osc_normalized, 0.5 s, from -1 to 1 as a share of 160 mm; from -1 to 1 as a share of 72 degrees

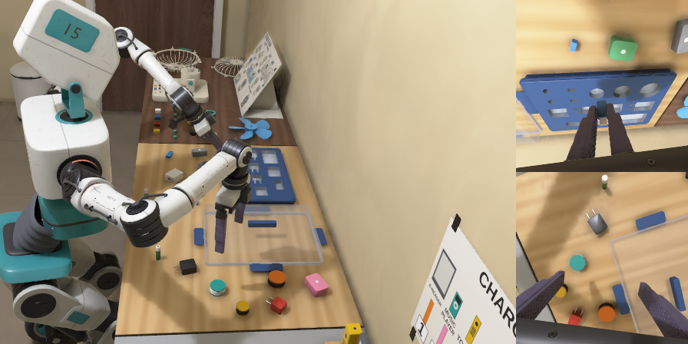R 398 -402 162, 0 0 -100, 71 71 0, 128. L 572 67 122, 58 -10 -81, 18 98 1, 17. Base. Camera -88 -1398 1091, 41 73 -55, 90 -43 10

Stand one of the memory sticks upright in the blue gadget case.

[0.004, 0.001, 0.000, 0.000, 0.000, 0.000, -1.00, -0.003, 0.001, -0.002, 0.000, 0.000, 0.000, 0.87, 0.246, -0.019, -0.114]
